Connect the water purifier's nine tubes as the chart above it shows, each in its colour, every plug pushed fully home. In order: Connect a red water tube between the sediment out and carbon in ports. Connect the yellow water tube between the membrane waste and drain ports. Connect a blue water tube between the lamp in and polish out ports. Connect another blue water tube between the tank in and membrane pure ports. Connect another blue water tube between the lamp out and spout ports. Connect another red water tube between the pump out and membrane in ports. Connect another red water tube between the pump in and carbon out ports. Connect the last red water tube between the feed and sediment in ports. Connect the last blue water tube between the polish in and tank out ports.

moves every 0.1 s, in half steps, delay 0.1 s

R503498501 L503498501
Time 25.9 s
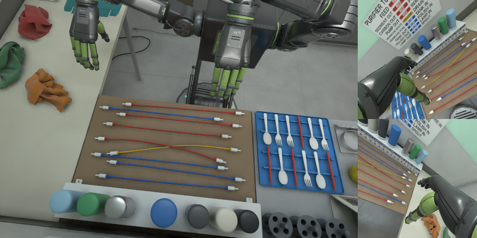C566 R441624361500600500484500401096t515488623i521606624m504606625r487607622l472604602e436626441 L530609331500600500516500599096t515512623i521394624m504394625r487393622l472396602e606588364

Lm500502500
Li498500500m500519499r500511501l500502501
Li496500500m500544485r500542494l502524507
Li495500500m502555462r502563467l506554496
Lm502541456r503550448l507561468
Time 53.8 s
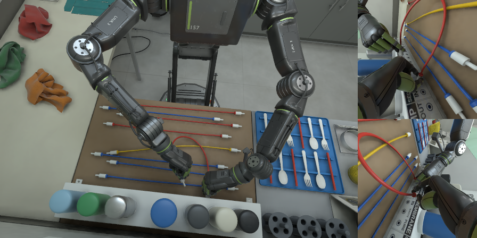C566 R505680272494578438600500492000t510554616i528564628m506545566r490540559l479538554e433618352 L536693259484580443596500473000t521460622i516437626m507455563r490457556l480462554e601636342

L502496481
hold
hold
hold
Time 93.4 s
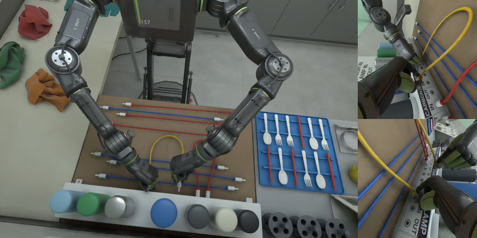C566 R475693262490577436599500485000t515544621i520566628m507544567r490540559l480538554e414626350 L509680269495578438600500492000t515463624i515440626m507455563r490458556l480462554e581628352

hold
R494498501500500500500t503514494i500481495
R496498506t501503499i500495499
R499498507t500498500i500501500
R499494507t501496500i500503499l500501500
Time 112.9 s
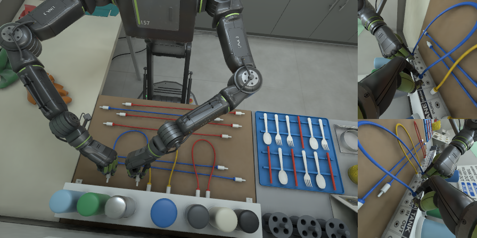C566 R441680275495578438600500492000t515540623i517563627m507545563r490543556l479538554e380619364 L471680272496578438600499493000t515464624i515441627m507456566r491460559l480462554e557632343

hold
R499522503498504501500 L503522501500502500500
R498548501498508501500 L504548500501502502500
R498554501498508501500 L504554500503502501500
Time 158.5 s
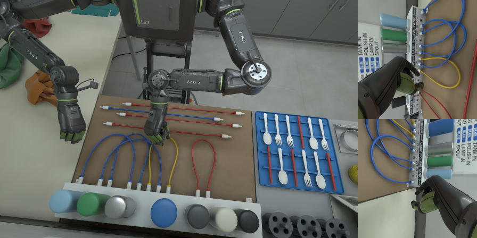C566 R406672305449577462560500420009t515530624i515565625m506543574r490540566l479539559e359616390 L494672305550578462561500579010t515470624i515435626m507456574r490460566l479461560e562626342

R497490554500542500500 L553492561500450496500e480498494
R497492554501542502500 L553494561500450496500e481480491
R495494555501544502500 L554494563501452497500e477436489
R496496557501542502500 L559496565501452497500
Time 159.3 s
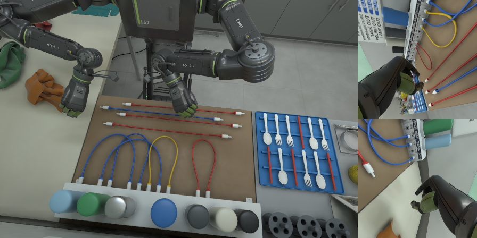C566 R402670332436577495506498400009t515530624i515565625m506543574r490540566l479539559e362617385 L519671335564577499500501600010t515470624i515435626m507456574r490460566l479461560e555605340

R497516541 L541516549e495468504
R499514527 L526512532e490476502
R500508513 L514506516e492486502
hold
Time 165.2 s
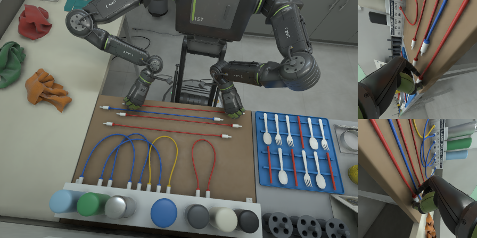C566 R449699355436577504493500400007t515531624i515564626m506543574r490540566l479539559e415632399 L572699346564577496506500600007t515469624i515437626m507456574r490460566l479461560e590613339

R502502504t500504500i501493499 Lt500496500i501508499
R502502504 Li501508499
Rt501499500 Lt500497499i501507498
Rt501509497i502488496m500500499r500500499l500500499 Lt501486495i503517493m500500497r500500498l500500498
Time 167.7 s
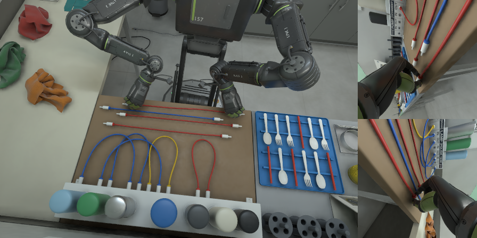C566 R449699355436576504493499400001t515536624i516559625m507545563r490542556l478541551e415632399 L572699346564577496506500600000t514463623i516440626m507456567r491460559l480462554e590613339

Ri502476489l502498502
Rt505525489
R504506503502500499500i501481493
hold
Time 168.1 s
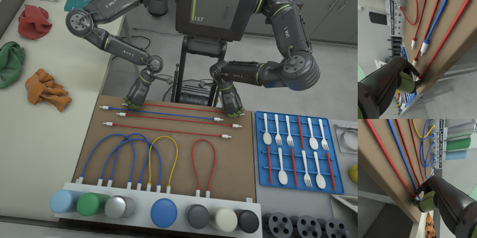C566 R449699355436576504493499400000t514536623i517559626m507545563r490543556l480538554e415632399 L572699346564577496506500600000t514463623i516440626m507456567r491460559l480462554e590613339

hold
hold
R503482501 L502482499
R505460496502498499500 L501458497502502499500
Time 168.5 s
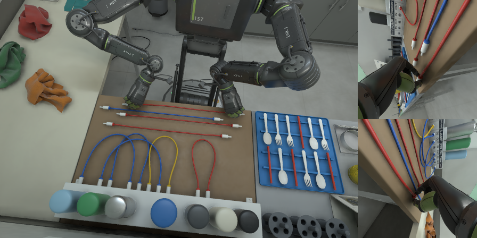C566 R449699355436576504493499400000t514537623i517560626m507545563r490543556l480538554e415632399 L572699346564577496506500600000t514463623i516440626m507456567r491460559l480462554e590613339

R506440489500490500500l500499500 L496440491500512500500l499501500
R508434485500480500500e484458514 L490438487500524500500
R506446475500468500500e482456524 L484448481501536502500
R503460463500460500500t504522490 L476462472501544502500
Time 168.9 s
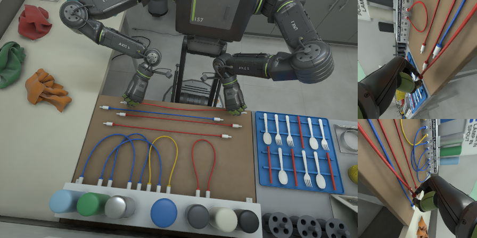C566 R450687351436577497504500400000t515539623i518562627m507545563r490543556l479538554e413626401 L570687342563577488519500598000t515463623i516440626m507456567r491460559l479463554e593603340

R498468463500458500500 L471470461501548502500
R496470469500458500500i501480493 L466472452501550502500e552468513
R499468478500456500500 L470470450501550502500e577488514
R502464486500456500500 L479468450501550502500e595498519
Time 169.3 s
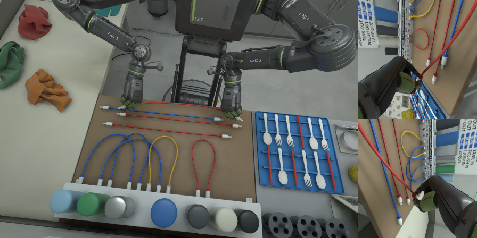C566 R450681343439577480531500405000t515539623i518562627m507545563r490543556l479537554e408619411 L563681334556577470549499587000t515463623i516440626m507456567r491460559l479463554e600593343

R507462490499458498500 L488464455499550503500e606502528
R509464496501458497500 L495464461500550504500e611508539
R514464502502456499500 L499464470502550504500e615514548
R520462504500456500500 L503462479502550504500e610520556
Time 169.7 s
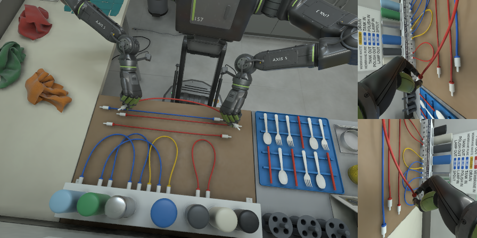C566 R451673340451578460563501423000t515539622i516562627m507545563r490543556l479537554e404615423 L559673322539577450580499560000t515463623i516440626m507456567r491460559l479463554e621593349

R524462500500458500500 L503462492500550504500e596522559
R525462493502458499500 L497462504499550503500e581520555
R526464481502458499500 L491464513501550502500e562516548
R527464468500458500500 L482466517501548502500e544508537
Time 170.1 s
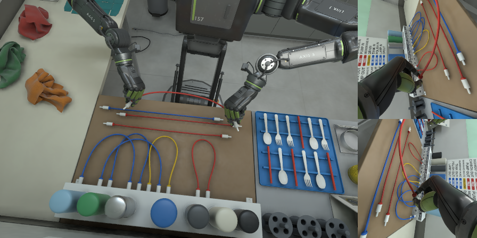C566 R457665339466578447585501447000t515540622i516563627m507545563r490543556l479537554e403612430 L558665320517578439596499526000t515463623i516440626m507456567r491460559l479463554e642596360

R534464455500456500500 L466464498501548502500e514492516
R542464447502458499500 L450464473501546502500e480474490
R553466440501468497500 L432464448501536502500e446454466
R562470435499478498500 L419468436501526502500e423464450
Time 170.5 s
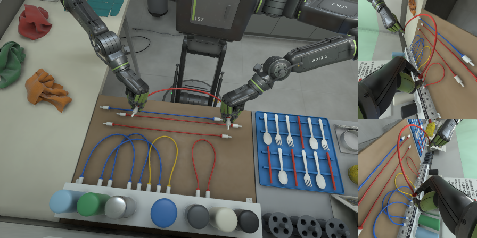C566 R466657328484578440597500475000t515540622i516563627m507545563r490543556l479537554e405606421 L548657317495578438600499492000t515463623i516440626m507456567r491460559l479463554e644595364

R560478443 L422476442e424478452
R553482453500496500500 L432484454499504503500e430486460
R541486470 L452490469e445490473
R529492482 L469492481e463496482
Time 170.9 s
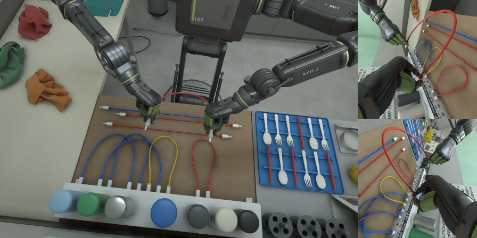C566 R478653315489579439599500483000t515540622i516563627m507545563r490543556l479537554e411600404 L532653305489578439599500483000t515463623i516440626m507456567r491460559l479463554e628588354

R516494492 L486494493e481500491
Le494502496
R501498502498500501500
hold
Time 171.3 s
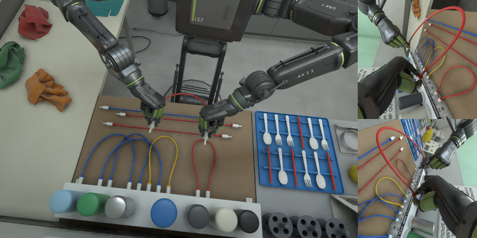C566 R481652313489579439598500483000t515540622i516563627m507545563r490543556l479537554e414599400 L529652303489578439599501483000t515463623i516440626m507456567r491460559l479463554e624588352

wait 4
L501498502
R501498502
hold
hold
hold
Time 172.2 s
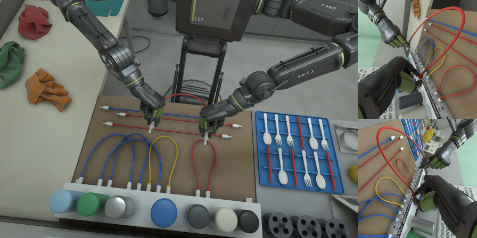C566 R481652313489578438598500483000t515540622i516563627m507545563r490543556l479537554e414599400 L529652303489578439599501483000t515463623i516440626m507456567r491460559l479463554e624588352

B502504504
B507515514
B514528525
B517536531
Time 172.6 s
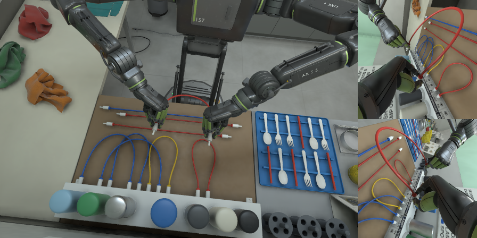C566 R486652310492578438599499485000t515540622i516563627m507545563r490543556l479537554e417599396 L534652301491578438599500486000t515463623i516440626m507456567r491460559l479463554e628588351

B516534530
B511524520
hold
hold
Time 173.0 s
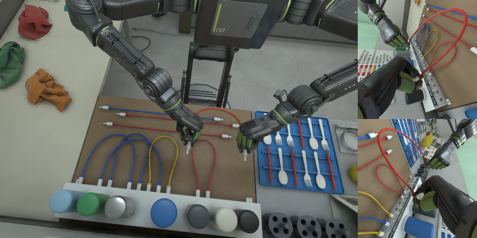C566 R512653296495578438600501493000t515540622i516563627m507545563r490543556l479537554e433599377 L561654290494579438600502493000t515463623i516440626m507456567r491460559l479463554e647588351

hold
L494500505499500498500
hold
L518504492
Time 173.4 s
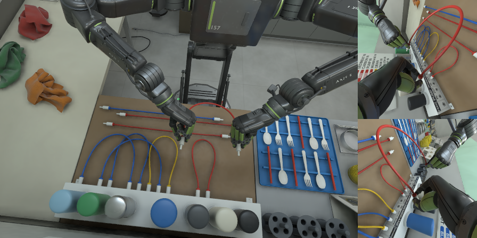C566 R506652299496578437600499492000t515540622i516563627m507545563r490543556l479537554e433599379 L555652294496578437600500493000t515463623i516440626m507456567r491460559l479463554e646587351

hold
hold
hold
hold
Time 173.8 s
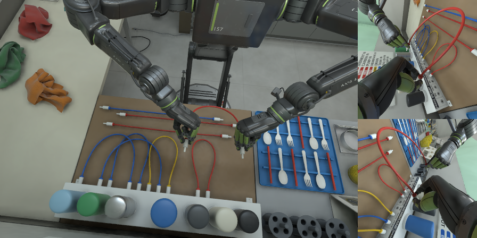C566 R509652298495578438600500493000t515540622i516563627m507545563r490543556l479537554e433599378 L558653292495578438600501493000t515463623i516440626m507456567r491460559l479463554e647588351

R500500500 L499500498
R500510482 L500510482
R500520462 L497522466
R498536444 L492536446
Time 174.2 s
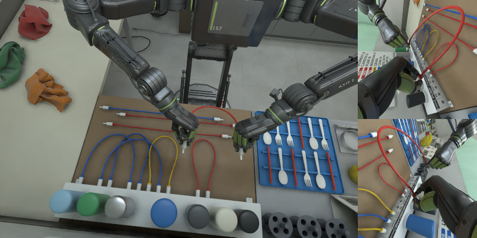C566 R508654295495578438600500492000t515540622i516563627m507545563r490543556l479537554e434600377 L557654290495578438600500493000t515463623i516440626m507456567r491460559l479463554e646588350

R495548432 L490548432
R493562428 L489560425
R494568430 L490566427
R497568442e535552462 L493566443
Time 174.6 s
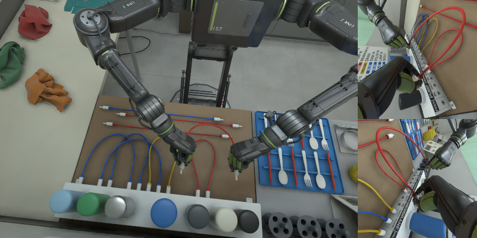C566 R507666280495578438600500493000t515540622i516563627m507545563r490543556l479537554e439608368 L555666275496579438600500493000t515463623i516440626m507456567r491460559l479463554e639598343

R498562459 L497560460
R500546476 L498546477
R501530488 L499532487497500499500
R500512496 L498514496
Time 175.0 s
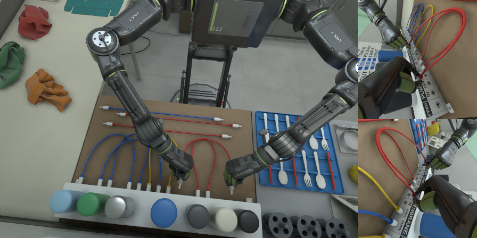C566 R506679271495578438600500493000t515540622i516563627m507545563r490543556l479537554e446618362 L554679266495579438600500493000t515463623i516440626m507456567r491460559l479463554e634613339

R501502502
hold
hold
R501498502
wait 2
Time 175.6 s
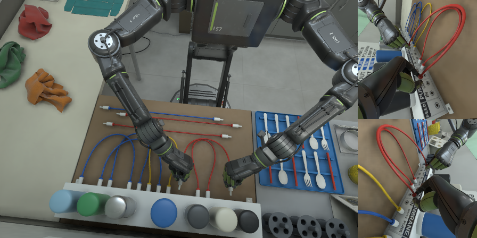C566 R506680271495578438600500492000t515540622i516563627m507545563r490543556l479537554e446620362 L554680266496578438600500493000t515463623i516440626m507456567r491460559l479463554e633615339

hold
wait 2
R500522500500498500500 L503522501498498501500e493512499
R496548497502496499500 L504548498e488524499
R496556497 L504556498498496501500e485536496
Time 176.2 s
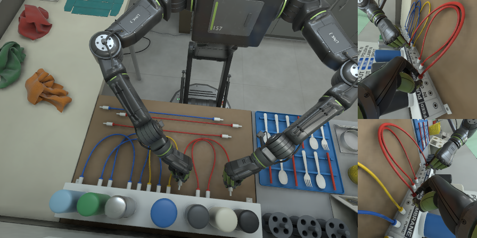C566 R506682270496578438600500493000t515540622i516563627m507545563r490543556l479537554e447621361 L554682265496578437600500493000t515463623i516440626m507456567r491460559l479463554e632615339

R496546497502498499500 L502544499e488536497
R500524496500498500500 L500524496e488528499
R501512493 L501512493e488524499
R500502491 L501502493e490524498
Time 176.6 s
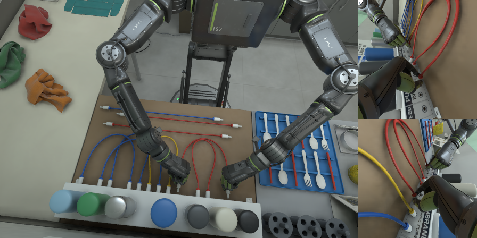C566 R505692269497579439600499495000t515540622i516563627m507545563r490543556l479537554e449629361 L554692263497577437600500495000t515463623i516440626m507456567r491460559l479463554e630621338

R500498491 L499498494
R501496493 L499498494
R501498493 L499496494
R500498496 L500496496
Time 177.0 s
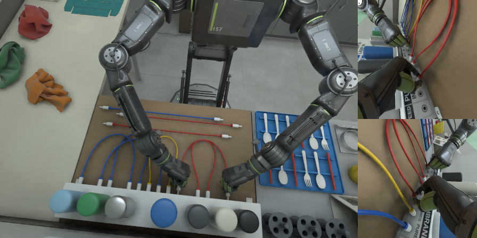C566 R505693266497579439600500495000t515540622i516563627m507545563r490543556l479537554e451631360 L554693261497578437600500495000t515463623i516440626m507456567r491460559l479463554e629625338

R501496497 L501496497
L502498499
R500496500
L502496499500498500500
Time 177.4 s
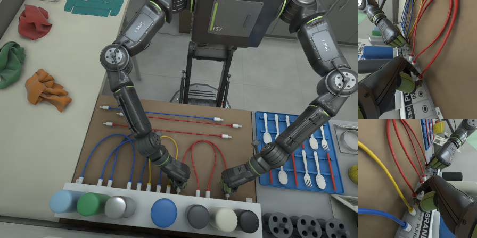C566 R505693266497579439600500495000t515540622i516563627m507545563r490543556l479537554e452631359 L554693261497578437600500495000t515463623i516440626m507456567r491460559l479463554e628626338

hold
hold
L503496501
R496498497500496500500 L505496496498504501500
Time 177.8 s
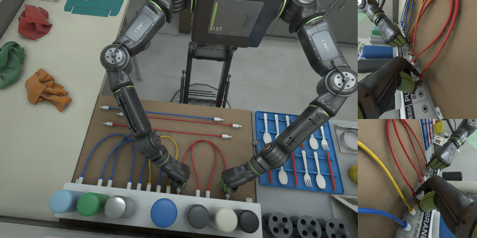C566 R505692266497579439600499495000t515540622i517563627m507545563r490543556l479537554e452631359 L554693261497578437600500495000t515463623i516440626m507456567r491460559l479463554e628626338

R491498491501488502500 L508496489498510501500
R489498485499484503500 L510498484500514500500
R492496482498486501500 L510496480499514498500
R493498481500488500500 L507496477497512499500
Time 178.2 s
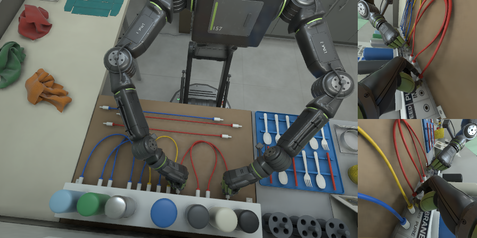C566 R503692264503579439600500504000t516541622i517564627m507545563r490543556l479537554e455634358 L555693259492578438599500487000t516463623i516440626m507456567r491460559l479463554e628631339

R492494479500488500500 L508494474496512502500
R494496478500490500500 L507494472498510501500
R496498478 L508494470
R497498479 L507496472
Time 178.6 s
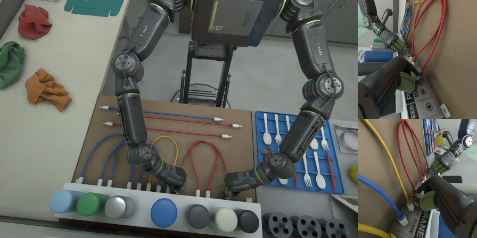C566 R503692262508580440599500513000t521545620i516567628m507545563r490543556l479537554e461636355 L555692257486578440597500477000t521461622i516438626m507456567r491460559l479463554e623636339

L505496478
hold
hold
hold
R499498498t498508497i501487497 L504496494498498501500t498489496i502514496
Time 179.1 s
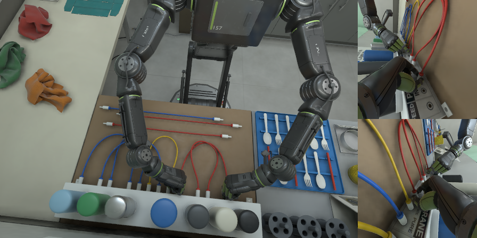C566 R503692260508580440599500513000t522546620i516567628m507545563r490543556l479537554e463636354 L555692256486579440597500477000t522460622i516438626m507456567r491460559l479463554e621636339

R503498505500502500500t500499500i500499500 L503498505500500500500t499500500i500501500
R503498505t500498500i500502500 L503498505t500502500i500498500
R503492505500500500500t500496500i500504499 L502494504t500504500i499496500
R502472508t500496500i500504499 L502474508
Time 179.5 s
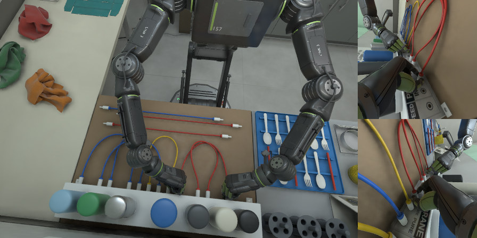C566 R503692261508580440599500513000t522544621i516568628m507545563r490543556l479537554e461636355 L555693256485579440597500477000t521461622i516436627m507456567r491460559l479463554e623636339

R496450515e477470507 L501450517
R480440534500506500500t498496502i499500500m500499504r500499502l500500501e447458525 L502438532500494500500t498502501i500500499m500500502r500500502l500500501
R467442548500512500500t495493503i499495499m500499506r500500504l500501503 L502442546500488500500t496504502i500502499l501500502e548438504
R468464546500518500500t495492503i500494499m500500507r500499505l500500503 L500464542500482500500t495504502m500500502r499499504l500499504e531438501
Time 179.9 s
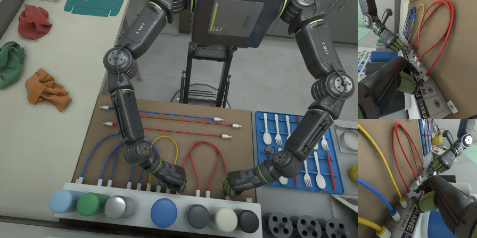C566 R502686262507580440599500512004t522540621i516572627m507544563r490543556l479537554e453630358 L555686258486579440597500478005t521465622i515433627m507456567r491460559l479463554e629629339

R477482531498524501500t496494502i500494499m500500503r500499503 L498484529500478500500t496504501m500500502r499499504
R483496521500524500500t498496501m500500502r500497504l500501503 L499496521500476500500
R484494518500524500500t498497500m500500502 L500496520500476500500m500500502r500500502e487436495
R485494520500524500500t499498500r500499503 L499496522503476501500m500500502r500500502l501499501e485454496
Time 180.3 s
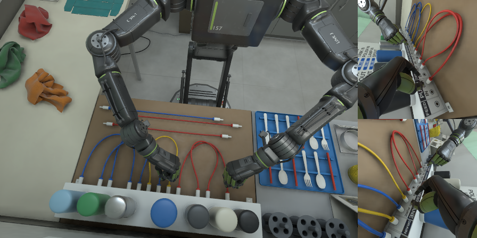C566 R495679271497579439600500495008t516531624i515566626m507544570r490541562l479538557e443623365 L555680266497578437600500494010t516470624i516435626m507456570r490459564l478462558e634615339

R485494520498524501500m500500502r500500502 L498498523503478501500e493482499
R485496520498522501500m499500502 L499496521500478500500m499500502e503506501
R486496518500522500500m499500502r500500502 L500496518500478500500m499500502e504520500
R485498520500524500500m500500502 L498498519500476500500
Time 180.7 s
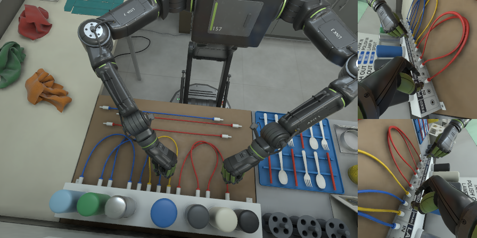C566 R491679274487579440598501479010t515530624i515565626m507543572r490540565l478539559e439616369 L555679269506578438600500509010t516470624i516435626m507456571r490459566l479461559e633609339

R481496525500526500500e490482511 L499496521500472500500m500500502
R479498530500528500500e480512523 L498498525500470500500
R475498532500532500500e477526526 L497496526499468498500
R464498537500540500500 L496500533499462498500
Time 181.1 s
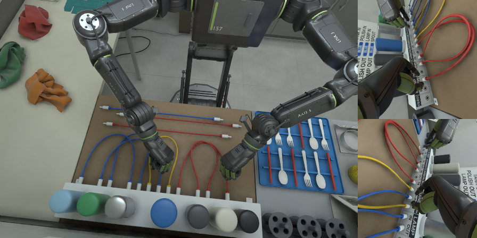C566 R486679279474579444591501459010t515530624i515565626m507543574r490540566l478539559e435612373 L555679274519578441595500531010t516470624i516435626m506456574r490459566l479461559e634615339

R453500542498548501500 L496500539499454498500
R446498545496552502500 L498500543497450499500
R443500549498554501500 L497502546497450499500i499501500
R442504551498552501500 L498506547499450498500e439514489
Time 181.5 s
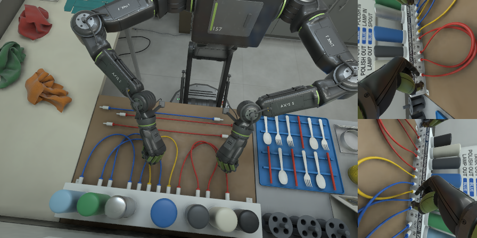C566 R476679287459579454576501435010t515530624i515565626m507543574r490540566l478539559e430619381 L554679280535578448583500556010t516470624i516435626m506456574r490459566l479461559e628620337

R443506553499552503500 L501506548499450498500
R441506554499552503500 L501508548499450498500
R441508554499552503500e492500515 L501510548501450497500
R440512555501552502500 L501512550501448497500
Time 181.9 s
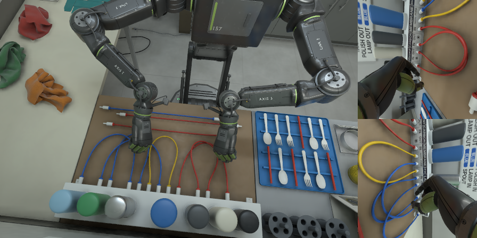C566 R461681301442578475540500408010t515530624i515565626m507543574r490540566l478539559e427622387 L554681293553578466552501585010t516470624i515436626m506456574r490459566l479461559e616624336

R437512554501550502500 L502514552501450497500
R429518564501546502500 L502518556501454497500
R422522570499540503500 L503522563499460498500e453530509
R428526567501524502500 L503526563499476498500e467510505
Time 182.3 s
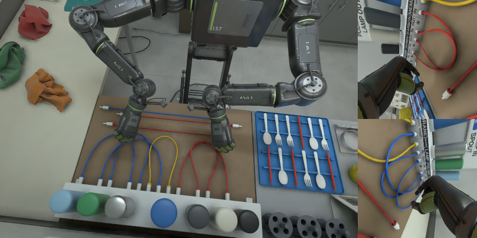C566 R448684312437577495508500400010t515530624i515565626m507543574r490540566l478539559e425622392 L554684303562577486522500598010t516470624i515436626m506456574r490459566l479461559e604631336

R441526558501510502500 L505526553e476492500
R459522544 L504522538502498499500e487492500
R474516530500500500500 L505518524e489496501
R489508514 L504510514
